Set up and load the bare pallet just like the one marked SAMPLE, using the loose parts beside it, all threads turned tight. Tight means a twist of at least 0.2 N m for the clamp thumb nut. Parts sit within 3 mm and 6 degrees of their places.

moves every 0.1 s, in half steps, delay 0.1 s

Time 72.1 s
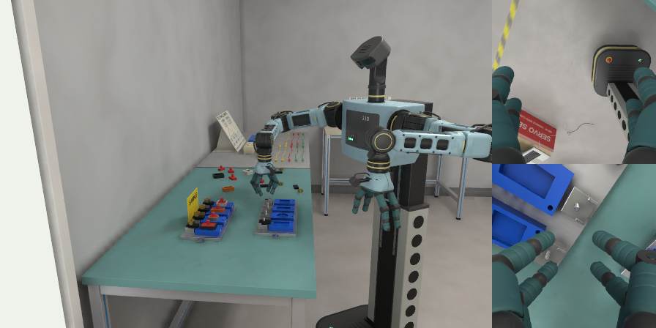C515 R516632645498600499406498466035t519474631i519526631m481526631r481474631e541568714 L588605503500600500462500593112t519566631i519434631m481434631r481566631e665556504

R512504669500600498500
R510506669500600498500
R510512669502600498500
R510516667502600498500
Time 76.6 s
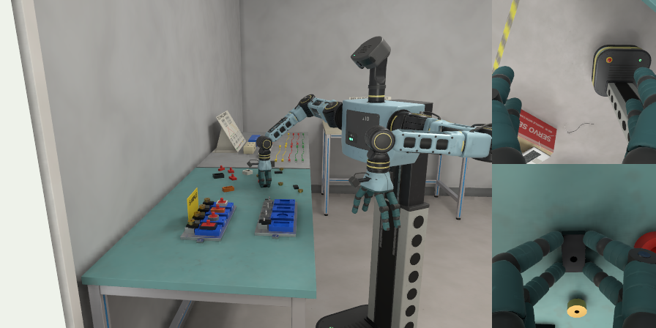C515 R520652729500600500486500599018t519483630i519517630m481517631r481483631e580552745 L588605503500600500462500593112t519566631i519434631m481434631r481566631e665556504

R501470494500496500500
R500440478500484500500
R502414456500468500500
R500392423500446500500
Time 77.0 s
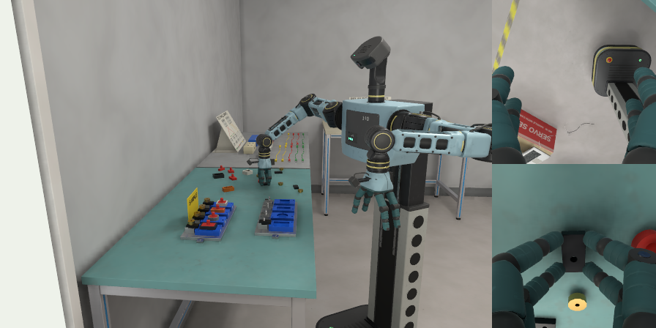C515 R519648728500600500483500599018t519483630i519517630m481517631r481483631e582551745 L588605503500600500462500593112t519566631i519434631m481434631r481566631e665556504

R500384392500426500500e508500501
R498396367500408500500
R499416353500398498500
R498446345500392498500
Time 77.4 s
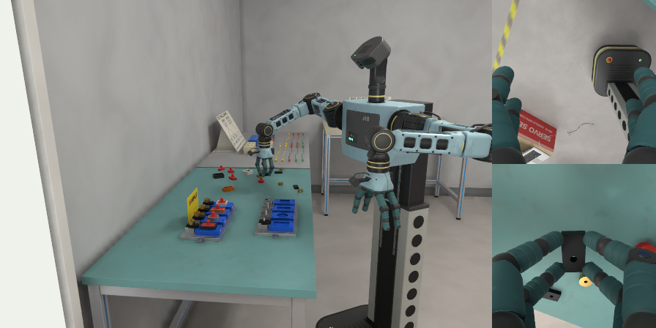C515 R519629710499600500444499583018t519483630i519517630m481517631r481483630e582551745 L588605503500600500462500593112t519566631i519434631m481434631r481566631e664556504

R498470343500390498500
R499486341498388500500
R501494342498388500500
R499496341498388500500
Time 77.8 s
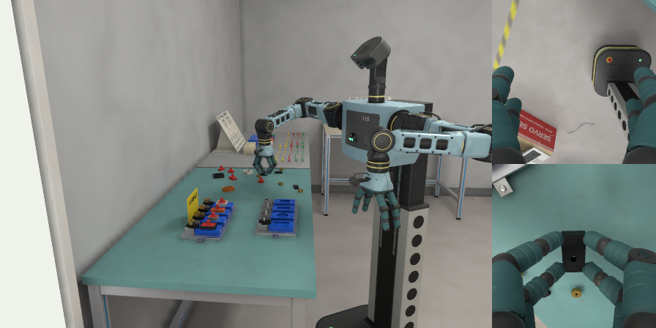C515 R518624685500600501406499535018t519483630i519517630m481517631r481483630e567557740 L588605503500600500462500593112t519566631i519434631m481434631r481566631e665556504

R499498341498390500500e387546420
R499500341500390500500e389540408
R499504341500390500500e395536397
R498512343500390502500e403534385
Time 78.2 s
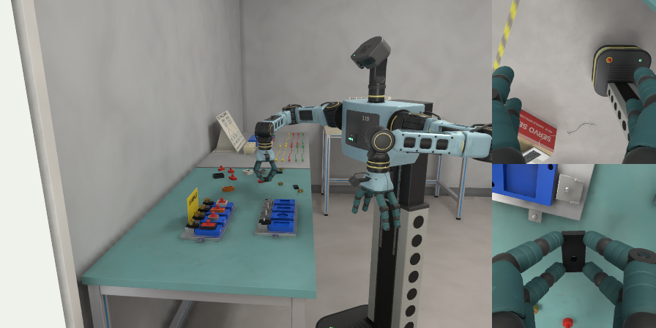C515 R518624660500600501403500475018t519483630i519517630m481517631r481483630e549564726 L588605503500600500462500593112t519566631i519434631m481434631r481566631e665556504

R500522343498390500500
R500534343498390500500
R500542345498392500500
R500546358498400502500
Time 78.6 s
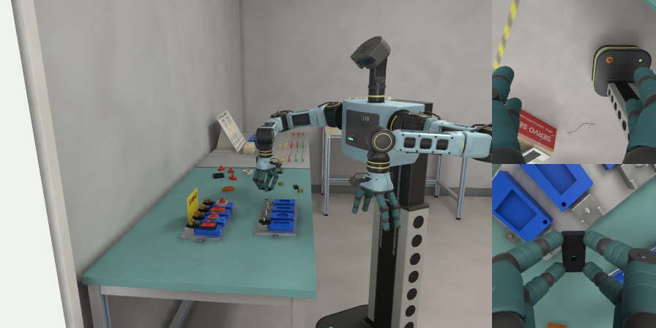C515 R517627638500600501430501429018t519483630i519517630m481517631r481483630e539568711 L588605503500600500462500593112t519566631i519434631m481434631r481566631e665556504

R499544374498412502500
R501536405498432502500
R502526435498452502500
R502514466
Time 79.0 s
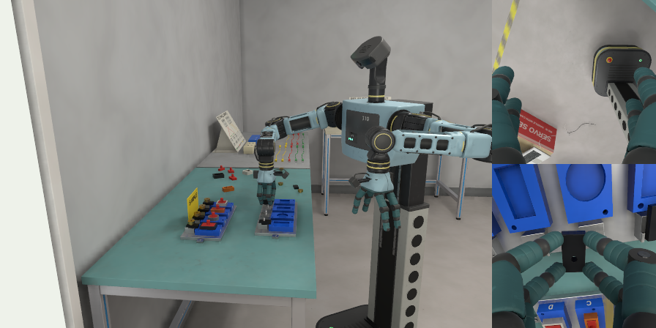C515 R517635615500600501477501403018t519483630i519517630m481517631r481483630e533574688 L588606502500600500462500593112t519566631i519434631m481434631r481566631e665556504

R501506486498488502500
R500502498
hold
hold
